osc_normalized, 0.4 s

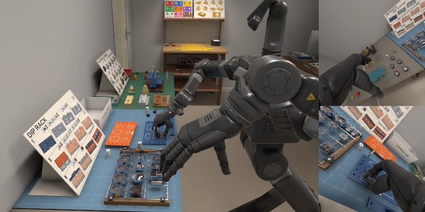R 389 -231 26, 0 0 -100, 100 0 0, 16, tips 16 31 124, 24 62 125, 7 62 125, -10 43 55, -22 42 51. L 304 473 371, 0 0 -100, -100 0 0, 96, tips 15 12 123, 21 -106 124, 4 -106 125, -13 -107 122, -28 -104 102. Base. Camera 365 869 687, 3 -91 -42, -100 -3 0

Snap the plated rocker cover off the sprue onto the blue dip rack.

[0.000, 0.000, 0.000, 0.000, 0.000, 0.000, 0.54, 0.000, -0.033, 0.004, 0.000, 0.033, 0.001, 0.000, 0.033, 0.001, 0.000, 0.000, 0.000, 0.000, 0.000, 0.000, 0.000, 0.000, 0.000, 0.000, 0.000, 0.000, -1.00, 0.000, 0.000, 0.000, 0.000, 0.000, 0.000, 0.000, 0.000, 0.000, 0.000, 0.000, 0.000, 0.000, 0.000, 0.000, 0.000, 0.000, 0.000]
